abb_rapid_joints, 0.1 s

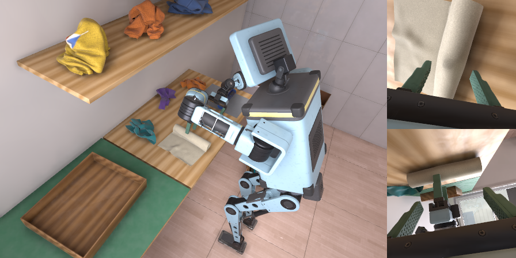R joints 87 57 -81 114 -64 35 -58, 440 -96 127, 4 86 -50, -100 5 0, 108. L joints 122 3 -118 84 94 -79 76, 486 37 64, 1 28 -96, -6 -96 -28, 71. Torso joints 399. Base. Camera -8 1037 1149, 31 -65 -69, -85 -52 10
T_ROB_R: MoveAbsJ [86.8,57.0,-81.1,114.1,-64.0,35.1,-58.1], vmax, fine, tool0;
T_ROB_R: g_MoveTo 108.5;
T_ROB_L: MoveAbsJ [121.7,2.6,-118.4,84.1,94.1,-78.6,76.3], vmax, fine, tool0;
T_ROB_L: g_MoveTo 70.6;
Set_torso [398.8];
Set_base [0.0,0.0,0.0];

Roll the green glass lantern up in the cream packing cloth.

T_ROB_R: MoveAbsJ [86.8,57.0,-81.1,114.1,-64.0,35.1,-58.2], vmax, fine, tool0;
T_ROB_L: MoveAbsJ [120.2,2.2,-119.3,83.1,92.7,-78.0,76.5], vmax, fine, tool0;
Set_base [0.1,0.1,0.0];
